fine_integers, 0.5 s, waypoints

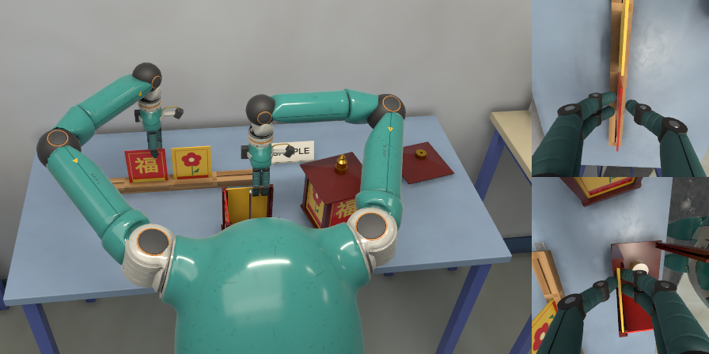R 369 -28 163, -8 1 -100, -100 1 8, 2, tips 0 -12 145, 12 7 146, -12 8 147. L 569 232 146, 0 1 -100, -100 -1 0, 13, tips 0 16 145, 12 -14 147, -12 -15 146. Base. Camera -735 136 1241, 72 -12 -68, -13 -99 3
36911,-2837,16267,21740,-21998,-956,208,0,-1176,14494,1151,732,14639,-1151,753,14658,56884,23218,14558,-22255,22106,60,1321,0,1588,14500,1152,-1367,14663,-1151,-1520,14638,0,0,0

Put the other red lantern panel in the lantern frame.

41685,-5322,20314,21820,-22077,-815,4818,0,-3305,14503,1151,3207,14689,-1151,3171,14677,56886,23215,13659,-22252,22107,31,0,0,893,14499,1152,-445,14671,-1152,-682,14641,-11,11,-1
